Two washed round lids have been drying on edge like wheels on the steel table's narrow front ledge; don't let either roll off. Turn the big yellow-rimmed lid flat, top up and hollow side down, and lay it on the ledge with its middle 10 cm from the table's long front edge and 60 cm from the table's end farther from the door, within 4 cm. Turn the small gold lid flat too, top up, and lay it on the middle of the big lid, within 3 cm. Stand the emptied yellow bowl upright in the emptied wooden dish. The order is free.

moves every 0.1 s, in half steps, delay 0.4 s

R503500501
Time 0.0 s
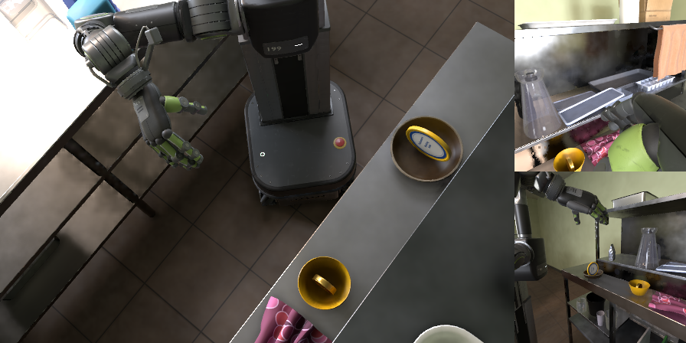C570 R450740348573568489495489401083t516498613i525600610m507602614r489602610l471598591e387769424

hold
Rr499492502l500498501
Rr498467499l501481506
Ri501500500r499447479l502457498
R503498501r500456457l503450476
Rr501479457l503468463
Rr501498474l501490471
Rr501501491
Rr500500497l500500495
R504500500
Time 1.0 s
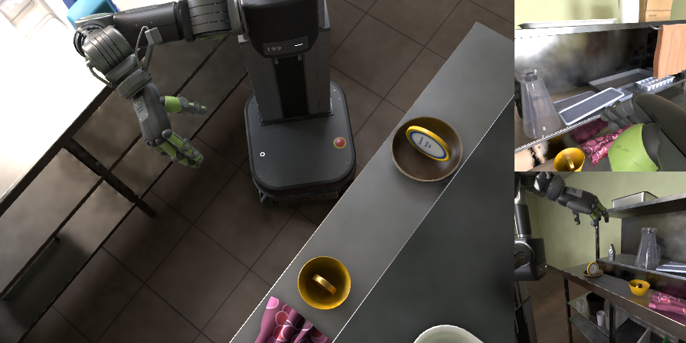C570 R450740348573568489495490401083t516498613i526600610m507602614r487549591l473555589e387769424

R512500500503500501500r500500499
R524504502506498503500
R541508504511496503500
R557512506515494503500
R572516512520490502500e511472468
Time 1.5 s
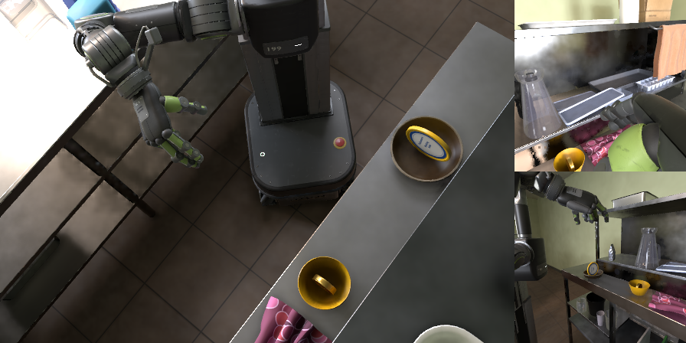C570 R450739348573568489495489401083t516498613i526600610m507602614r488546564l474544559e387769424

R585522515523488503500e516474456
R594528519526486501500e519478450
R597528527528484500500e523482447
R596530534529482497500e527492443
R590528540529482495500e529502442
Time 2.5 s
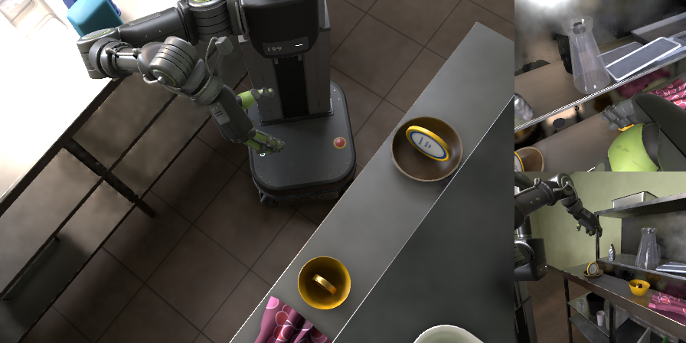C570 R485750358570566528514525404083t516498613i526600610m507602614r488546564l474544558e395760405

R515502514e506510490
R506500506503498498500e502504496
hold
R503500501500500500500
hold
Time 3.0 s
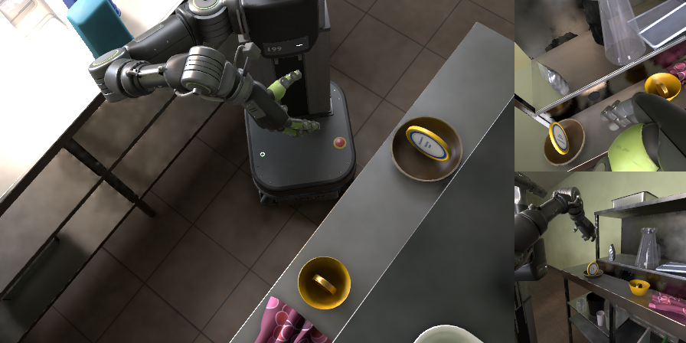C570 R498753368569554548527543414083t516498613i526600610m507602614r488546564l474544558e400764395

hold
hold
hold
R504498502
hold
hold
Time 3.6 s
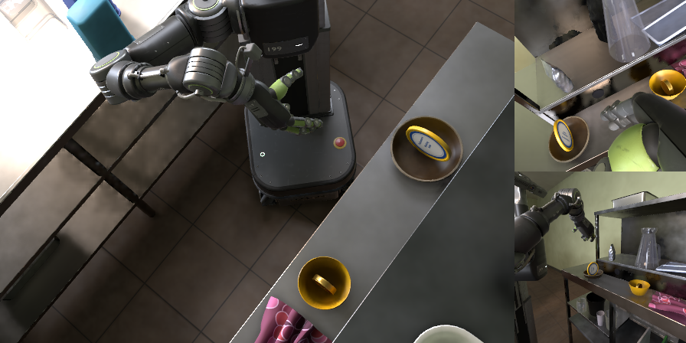C570 R499753369569552550528544415083t516498613i526600610m507602614r488546564l474544558e401764395

hold
R521514504499508505500t500503500i500497501m500497500
R542532505497516511500t500509500i500492502m500491500
R565548508497524515500t500512500i500490503m500488500
R579560509497530518500t500511500i500492502m500488500e542474464
R586566513495534519500t500511500i500492502m500488500e560468456
R586568513495534519500t500510500i500490502m500488500e577462453
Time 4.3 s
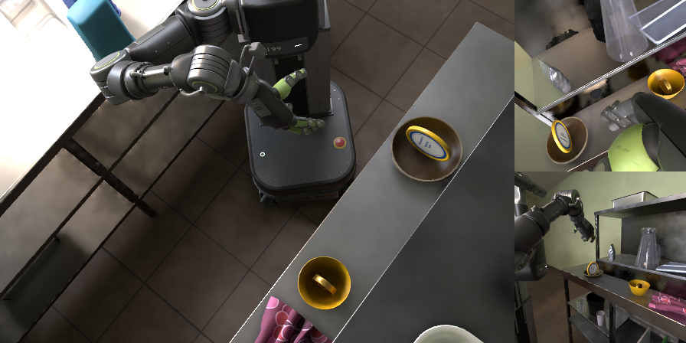C570 R501755369570554547523544414083t516500613i526599610m507600614r488546564l474544558e401764394

R583566512495534519500t500510500i500489501m500488500e592458456
R583566512493534520500t500509500i500489501m500495500e608454463
R586566513494536522500t500507500i500498500m500496500e625456469
R588566512496536521500t500503500i500498500
R587566510495534519500t500503499m500497499
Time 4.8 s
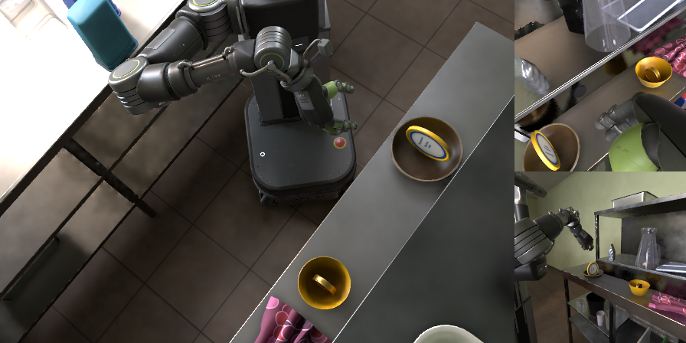C570 R519770371570566528496543410053t516515614i526586613m506583614r488546564l474544558e414756385

R584568509495534519500t501514496i499493500m500492498r500500498l500500499e641484508
R579566512494532517500t500501500i500499500m501500500r500500499l501500500e637502517
R574564512496528516500t500499500i500502500m500501500l500500501
R559554510497520511500t499494502i500501500m500503501r500500501l500500501
R541540506498514508500t500497501
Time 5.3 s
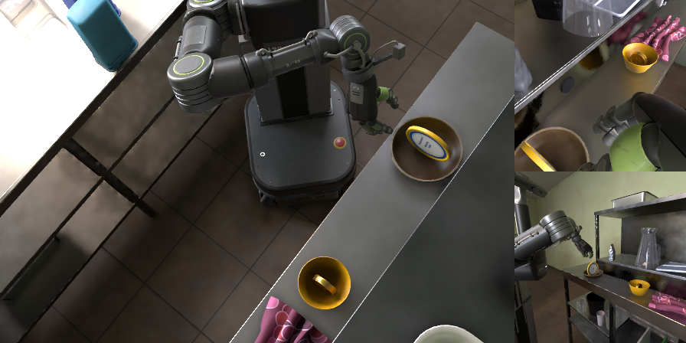C570 R543789373560580502458534416034t516525613i526577614m506575614r488546564l474544558e447746378

R520520502
R505506501
hold
hold
hold
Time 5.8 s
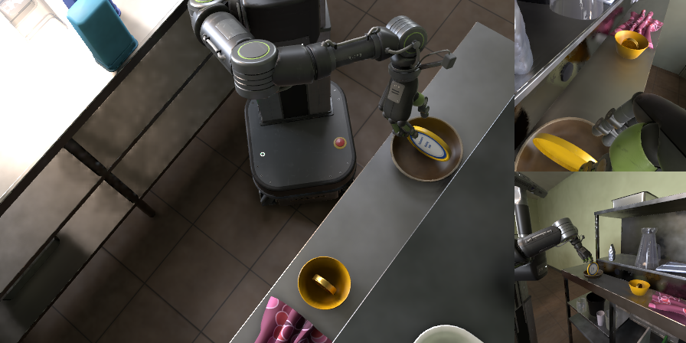C570 R558804374549586489438525426033t516525613i526575614m507575614r488546564l474544558e475748384

hold
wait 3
R504512495
R509526492
R513536490
R515536489e512522497
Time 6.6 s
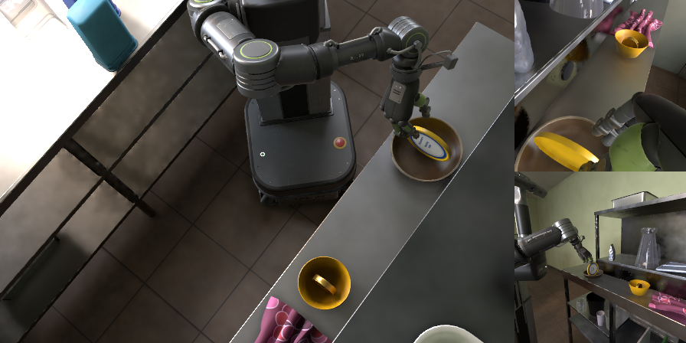C570 R558804374549586489438526425033t516525614i526575614m507575614r488546564l474544558e477748385

R512534489
R511528491
R506516494
hold
hold
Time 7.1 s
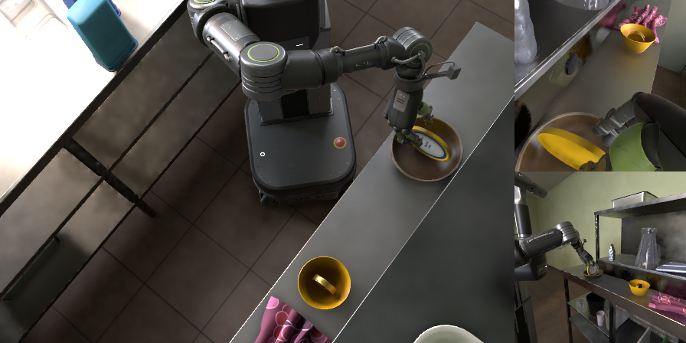C570 R561810372549586489438526426033t516525614i526575614m507575614r488546564l474544558e479752385

Rt500504500i500497500m500497500
Rt500506500i500495500m500495500
Rt500506500i500495500m500495500
Rt500505500i500495500m500495500
Rt500505500i500495500m500495500
Rt500505500i500495499m500495500
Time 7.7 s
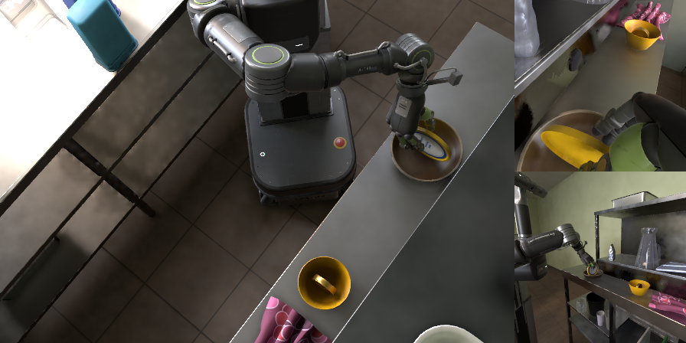C570 R562814371549586489438526425032t516526614i525574614m507574614r488546564l474544558e481754385

Rt500505500i500496499m500495500
Rt500506500i500495499m500495500
Rt500506500i501495499m500495500
Rt500506500i501496499m500495500
Rt500506499i500497499m500494500
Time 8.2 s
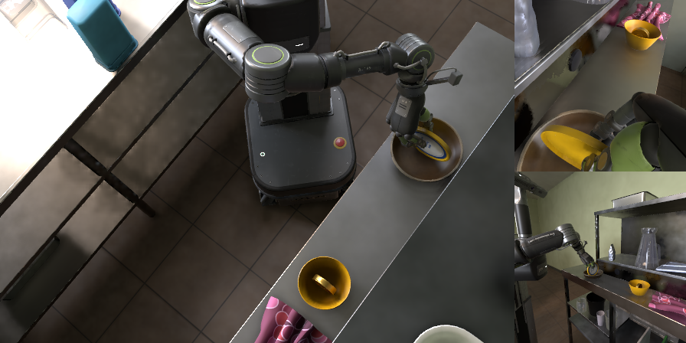C570 R562814371549586489438526425015t516534614i525565613m507566614r488546564l474544558e481754385

Rt500503500i500499500m500494500
Rt500507498i499498499m500498499l500500499
Rt501512496i499495498m500497497r500500498l500500498
Rt502517494i498493498m499496497
Rm499494497r500500498l501500498
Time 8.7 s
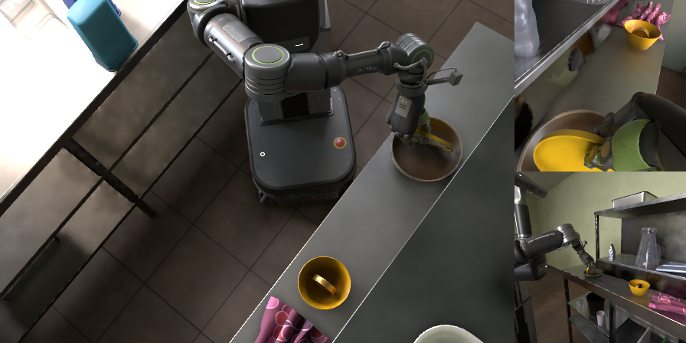C570 R562814371549586489438526426002t516540614i526557611m507560615r488546564l474544558e481754385

R501496502t502514495r500500498l501500498
R499482503i499492497r500500498
R498466501t503514495r500500498l500500498
R498450501
R500444500r500500498l500500498e494488501
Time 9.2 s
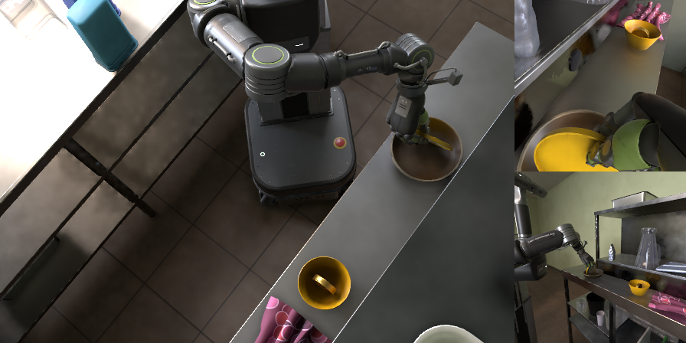C570 R562814371549586489438526426000t516543613i525558612m506559614r488546562l474544556e481754385

R500450500e494488501
R500464500
R500480500r500500498l500500499
hold
hold
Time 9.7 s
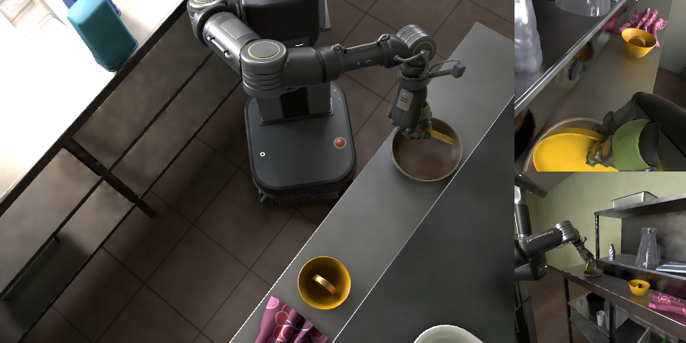C570 R562805371549586489438526425000t516543613i526557611m506559614r488546559l475544554e480750385

hold
R491502489493496504500r500501499l500501499
R484502477486492508500
R476502463478488513500
R471504454473486518500
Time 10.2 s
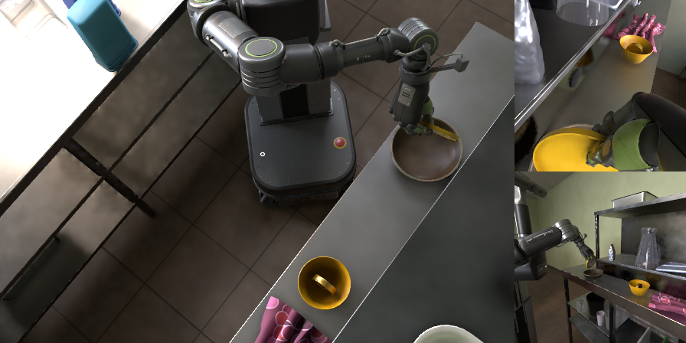C570 R562800371549586489438526426000t516543613i526557611m506559614r488546557l475544552e479749386

R467506452472484519500
R467506452470482520500e481490495
R467506452469482518500
R467508452470484520500
R468510454472484519500
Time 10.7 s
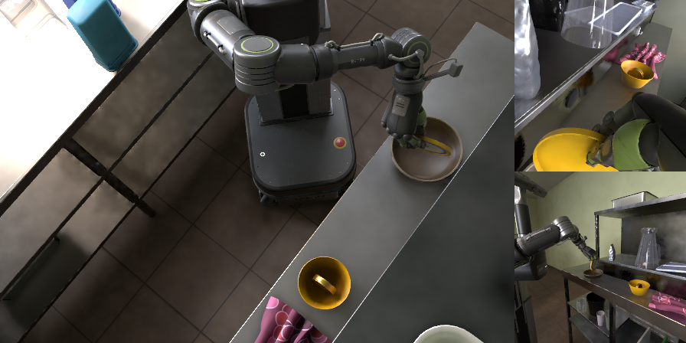C570 R557801362542588478444506417000t516543613i526557611m506559614r488547556l475545551e477746386

R470512453472484519500
R469514451470482520500
R467514452469482518500
R467514452469484518500e489498497
R467516452472484519500t504514496m500493497r499501499l500501500
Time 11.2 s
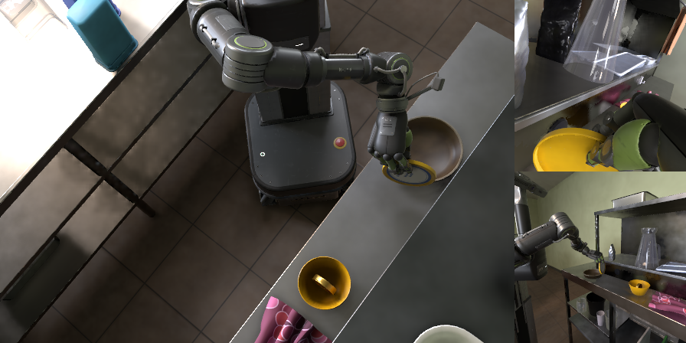C570 R549803350532587462458478412000t516543613i526557611m506559614r488547556l475545551e472743385

R467518452472484519500
R467516452469484518500
R469520455471484517500
R470524457473484518500
R480534470482488513500e500528484
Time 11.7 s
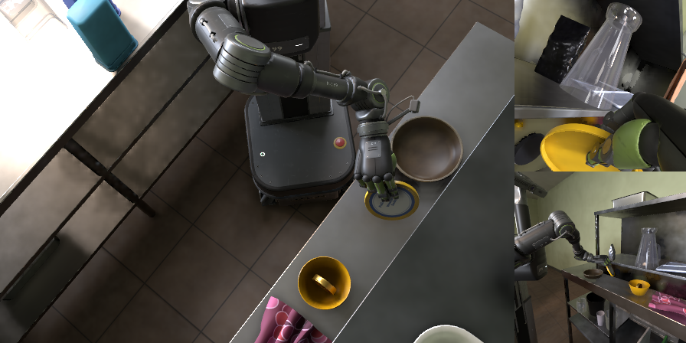C570 R540808335525578443480446418000t516542614i526557611m507558614r488548556l474545551e470742385

R489538485490494506500t502511496i498494498m499496498e495540475
R495526496t501504499i499498499m500499499e494530482
R498508501500500500500t500499500i500501500m500501500
R500500507509500504500t500499500m500501500
R498504513516498507500m500501500
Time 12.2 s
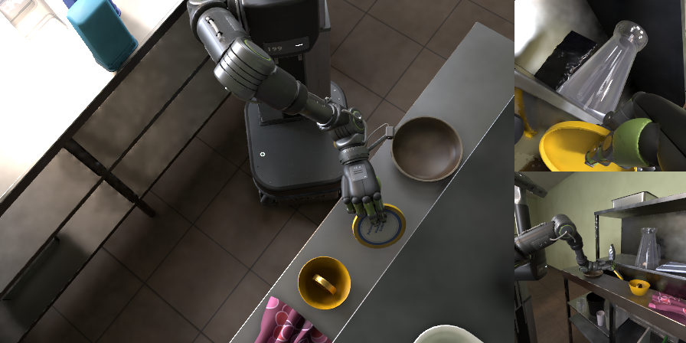C570 R533815324523568430499428430000t517542614i526557611m507558614r487548555l474546551e471745384

R498510513519496510500t500499500i500502501m500502500
R498512513522496510500t500496500i500504501m500504500
R500514512522496510500t500490500i500509502m500509500r500498502l500498502
R500516512521496509500t500497500i500502500m500503500r500499503l501498503
R499516510519496510500t500495499i500507501m500506500r500500504l500499504
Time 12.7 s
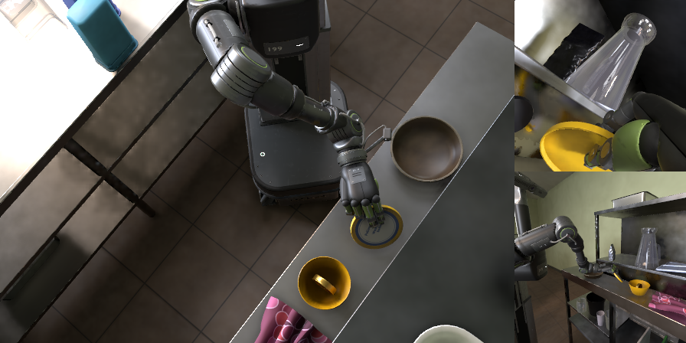C570 R532818325522571433501431427002t517540614i526558611m507560614r487548555l474546551e468747382

R501516509519498510500t500500499i500502500m500501500r500500503
R501518509520498511500t500494500i500508501m500507500l500500502
R501520509522498510500t500497500i500504500m500503500r500500502
R500522507522498510500t500492500i500508501m500508500l500500501
R500524507519498510500t500497500i500503500m500503500r500500502l500500501
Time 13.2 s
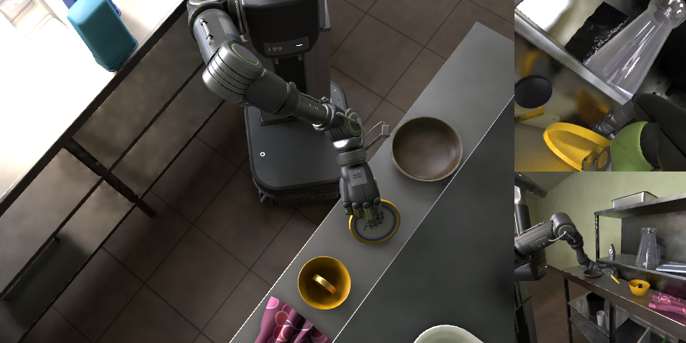C570 R532822328517584449509447416015t517534614i526564613m507566614r488547558l475544554e465744382

R501526506519498510500t500492500i500507500m500507500l500500501
R502526508519498510500t500496500i499503500m500503500l500500501
R499522514516500507500t500492500i499508500m499508500r500499502l500500502
R496514521t500496499m499504500
R493510525t500492499i500510499m499508500
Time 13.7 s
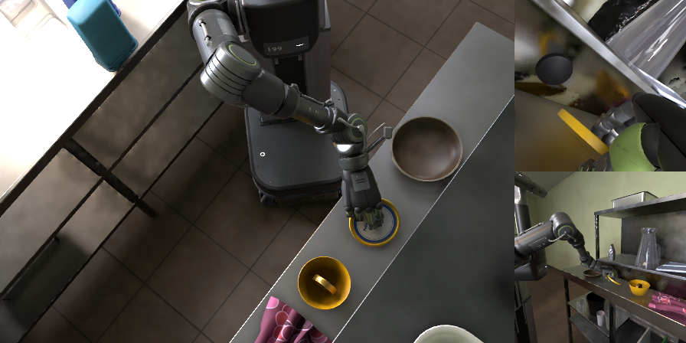C570 R532828330509593466515465408030t516527613i526574614m507574614r488547561l474544556e464744381

R493502525t500491499i500510498m500508500
R497496518500500500500t500494500i500506499m500505500
Rt500499500i500501500m500499500
Ri500499500
Rm500497500
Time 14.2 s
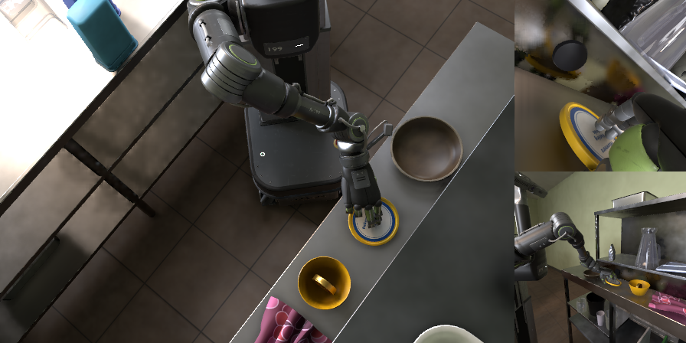C570 R531832335505597475517474405055t516515613i525586613m506587614r488546564l474544558e464744382

hold
R499488498500504500500t500506501i500497501m500495500
R497464495499510498500t500511501i500493501m500490500
R490438483498518497500t500510500i500491501m500493500
R479422468498526497500t500504500i500495501m500495500e476474510
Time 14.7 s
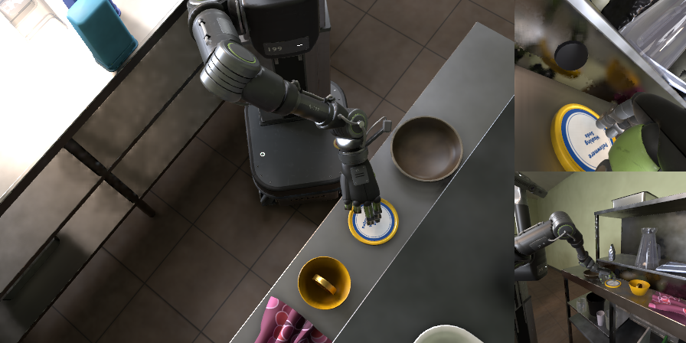C570 R531832337505597475517474405059t516512613i525587613m506588614r488546564l474544558e464743382

R466422450499532494500i500499500m500499500
R457430435499534494500t500505499i500498500m500497499r500500499l500500499
R455442427499534494500t500501500m500498500r501500500l500500499
R454452425497536495500t500503500i500498500
R457468430497538495500t500499500i501501500l500500501
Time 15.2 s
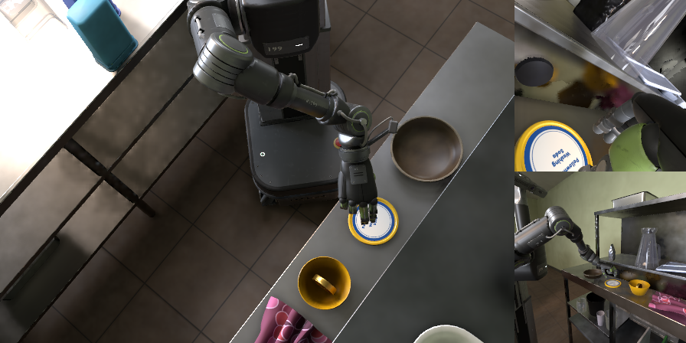C570 R527819331504596473502473404041t516522613i525578614m506579614r488546564l474544558e461739384

R459482434497538495500l500500501
R461492437496536493500e512530484
R459500438496536493500r499500500e514536480
R460510440496536493500i500501500e521542481
R461524441497534495500
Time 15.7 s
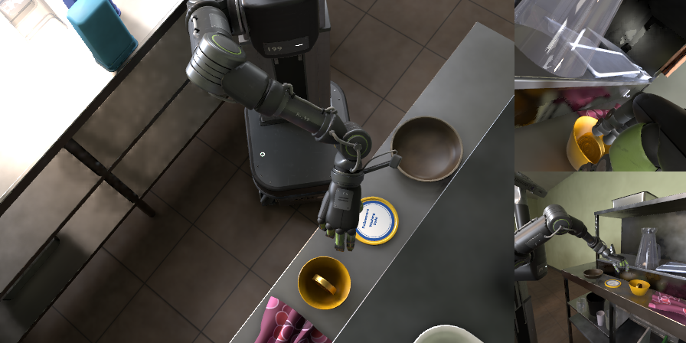C570 R517807314501596471473473408036t516524613i525575614m506577614r488546564l474544558e458738384

R469534451498528497500
R476534463498520497500
R487526478498512497500
hold
R500500500498502501500
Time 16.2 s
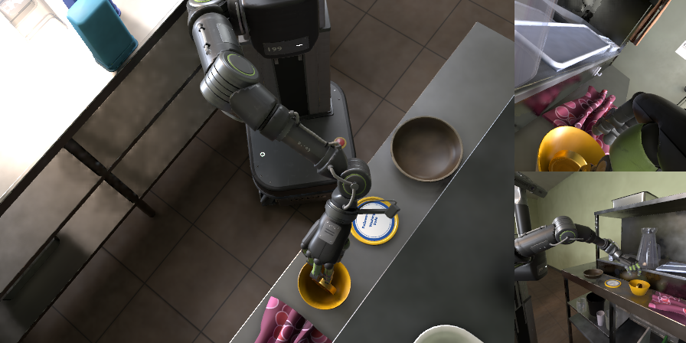C570 R505810296496595470441474424037t516523613i526576614m506577614r488546564l474544558e463748379

hold
hold
R499514503500498500500
R499530503500496500500
R499540503
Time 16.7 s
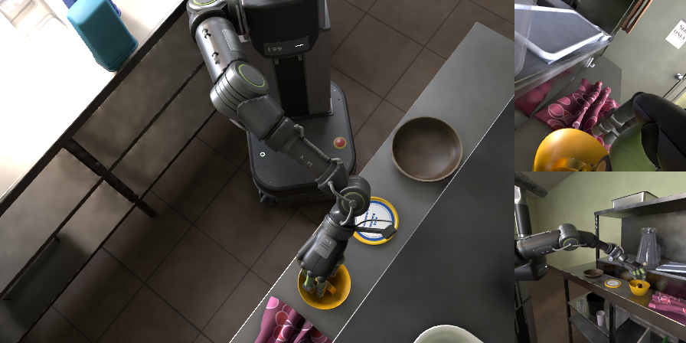C570 R503814292495595470434474429037t516523613i526576614m506577614r488546564l474544558e467755377

R499540503499498498500
R500534504499496498500
R498530504
R499516503500498500500
hold
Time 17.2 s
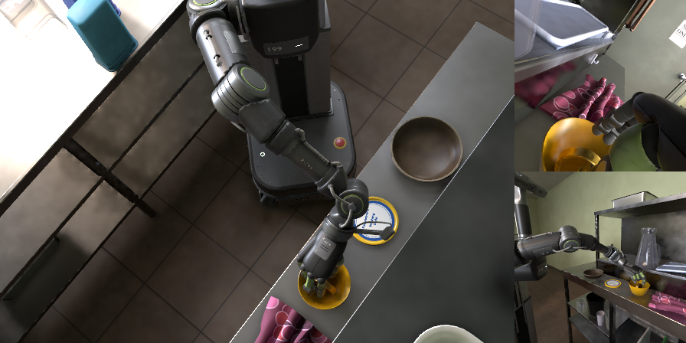C570 R502821292496595470436474428037t516523613i526576614m506577614r488546564l474544558e467757377

hold
Rt500502500i500497500m500497500
Rt500505500i500495500m500495500
Ri500495500m500495500
Rt500504500i500495500m500495500
Rt500503500i500495499m500495500
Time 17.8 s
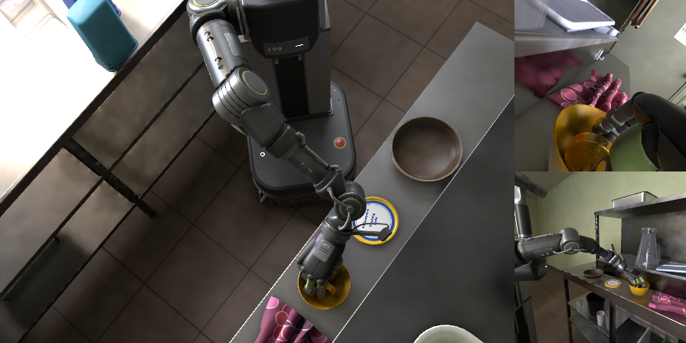C570 R502826292497595469437474427037t516523613i526576614m506577614r488546564l474544558e467760376

Rt500503500i500495499m500495500
Rt500504500i500498500m500495500
Rt500504500i500501500m500495500
Rt500504500i500499500m500495500
Rt500504500i500495499m500495500
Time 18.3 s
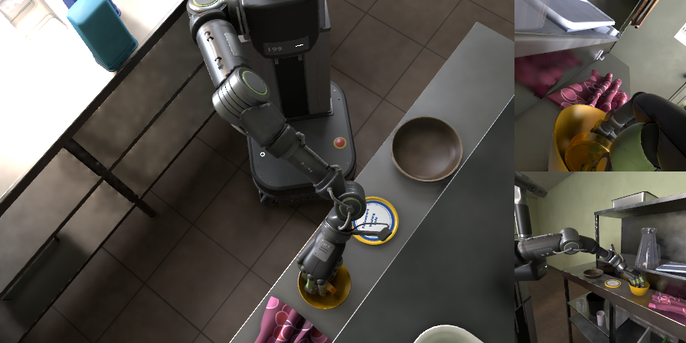C570 R502826292497595469437474427026t516528613i526569614m506571614r488546564l474544558e467760376

Rt500504500i500494499m500495500
Rt500504500i500495499m501494500
Rt500504500i500495499m501494500
Rt500505500m500495500
Rt500503499i500499500m500498499
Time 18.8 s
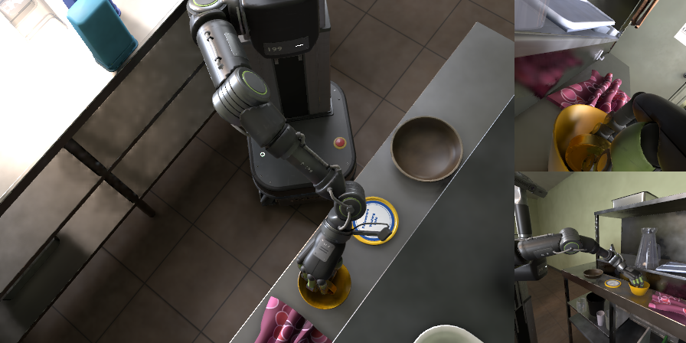C570 R502826292497595469437474427013t517534613i525563613m506563615r488546564l474544558e467760376

Rt501508497i499499500m499497498r500500499l500500499
Rt501513495i499496499m499495497r500500497l500500498
Rt501513495i499495498l501500498
R499496503i499494498m499494497l501500498
R499476503r500500498l501500498e493490500
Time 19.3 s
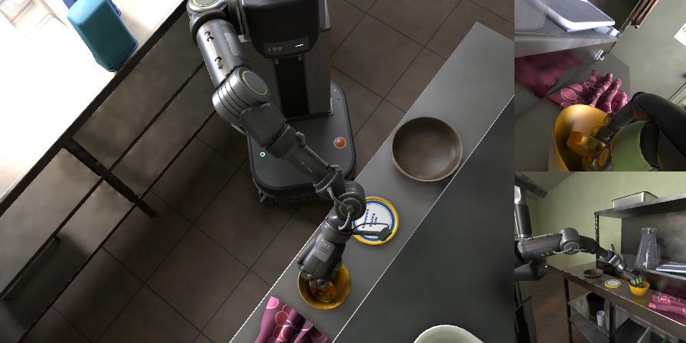C570 R502826292497595469437474427004t516536614i526557612m507557615r488546564l474544558e467760376

R501452502r500500498e488480503
R501428502r500500498l500500498e487468505
R501422502
R499430503r500500498l500500498
R501448502
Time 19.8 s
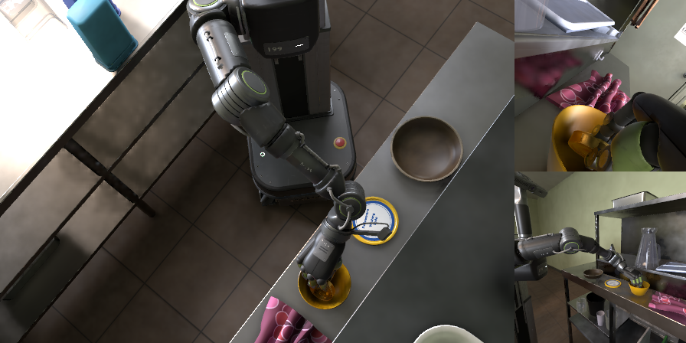C570 R502824292497595470437474427001t516539613i525557611m506556614r488546560l475544556e466759376

R501470502
Rr500501498l500500499
hold
hold
R512498516506500494500
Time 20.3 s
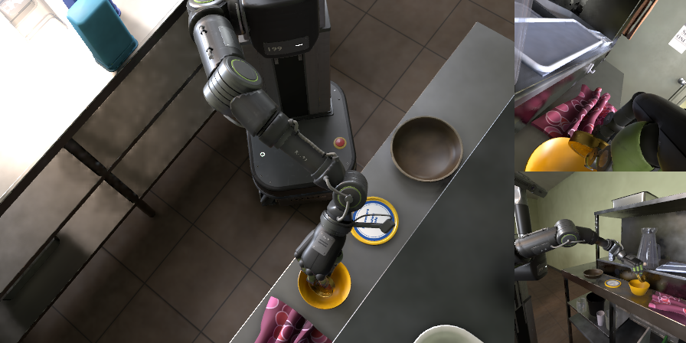C570 R502809292497595469437474427002t516539613i525557611m506556614r488546558l475544553e464751378

R525496532514502488500
R536494546521502481500
R543494554527502475500
R546498559531502473500
R547502561531502473500e488504495
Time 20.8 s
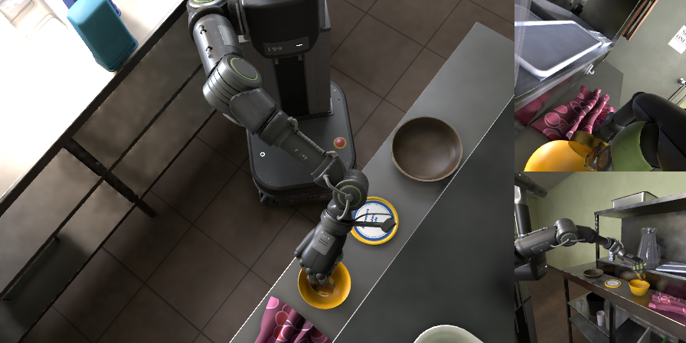C570 R503807293498596471437476426002t516539613i525557611m506556614r488547556l474544552e464750378

R549508560529502474500
R548514558529500474500
R548520558531500473500
R547524561531502473500
R547528561531502473500
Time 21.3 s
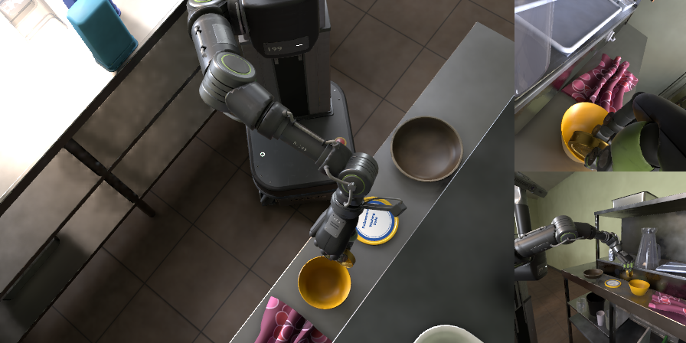C570 R514806307518598493433508426002t516539613i525557611m506556614r488547556l474544552e461749379

R549532560529502474500
R547536556529502474500e489532488
R543538554525502476500e488536486
R528542537518500483500
R513542518t501509497i499496498m500496498r500501499
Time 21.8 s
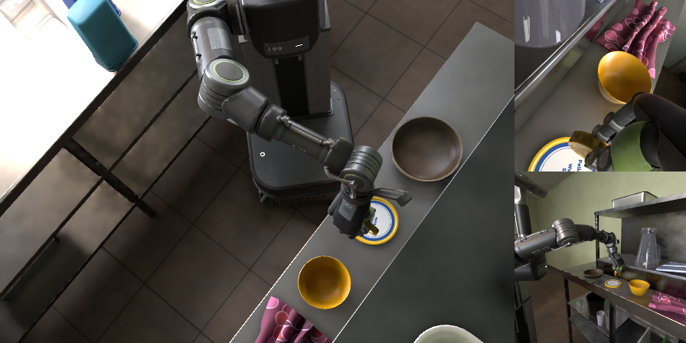C570 R527812323541589519438542433002t516539613i525557611m506556614r488547556l474544552e459752377

R503530505498500501500t500503499i500499499m500499499
R497512499491500508500t500499500i500501500m500501500r500499500
R495502496488500511500t500498500i500502501m500501500r500499501
R495500496488500511500m500501500
R497502495488500511500t500498500i500502501m500502500
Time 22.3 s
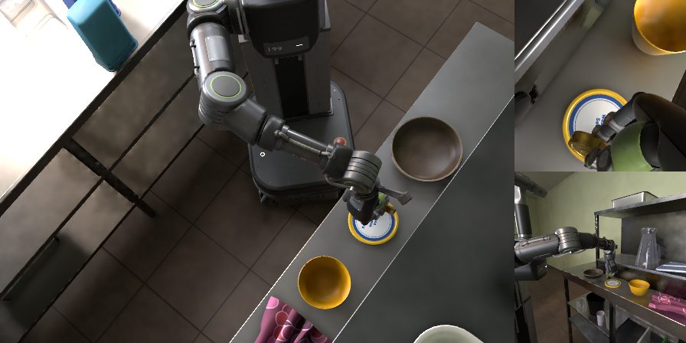C570 R537822334556576533447563444001t516539613i525557611m506556614r488547556l474544552e458759374

R497504495488500511500t500498500i500502501m500503500
R498506497488500511500t500492500i500509501m500511500r500500502l500500501
R496508498488500511500t500497500i500503500m500506500r500500503
R497508499488500511500t500493500i500509501m500509500r500500503l500501503
R498510497488500511500t500498500i501505501m500503500l500500503
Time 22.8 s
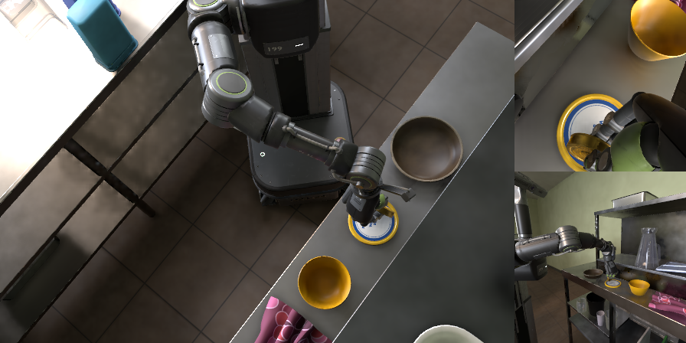C570 R535824332549583526442553439007t516536613i525560612m506558614r488546556l474544552e460757375

R499512498488500511500t500493500i501511501m500507500r500500502
R498512497489500509500t500498500i501506500m500502500
R492508493492500507500t500493500i500509500m501507500r500500502l500500501
R486502487t500498500i500506500m501503500r500500503l500500502
R481498483t500493500i500511500m500507500l500500502
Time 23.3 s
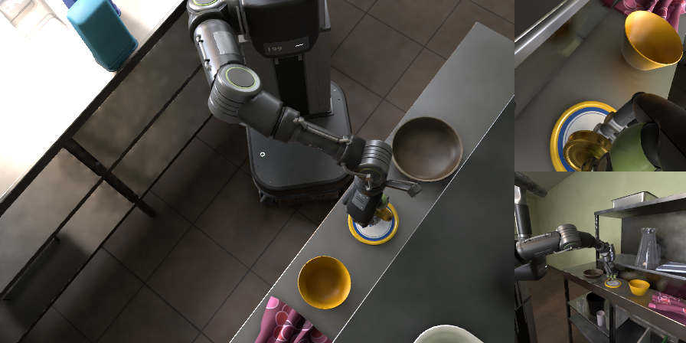C570 R534827331540590517437541434021t516529613i525565613m506569614r488546559l474544555e464756376

R480496482i500510500m500507500
R479498480l500500501
R479500480m500503500
R488500486e493508495
R495498496e494508497
